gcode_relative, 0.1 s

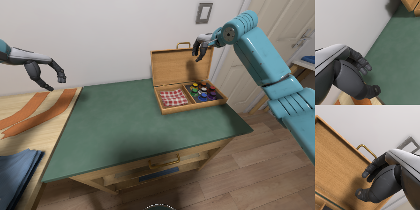R 727 -273 245, 38 3 -93, 92 5 38, 27, tips 15 25 124, 21 67 126, 4 67 126. L 583 330 224, 0 0 -100, -97 26 0, 38, tips 15 -20 124, 21 -74 125, 4 -73 126. Base. Head -7 45. Camera 201 -10 445, 71 -9 -70, -12 -99 0

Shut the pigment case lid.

T1 G91 G1 X15.7 Y4.3 Z10.1 A0.1 B-3.9 C0.4 S22.7
T1 M100 (index) 0.0 -1.6 0.1
T1 M100 (middle) 0.0 -1.5 0.1
T2 G91 G1 X0.0 Y0.0 Z0.0 A0.0 B0.0 C0.0 S38.2
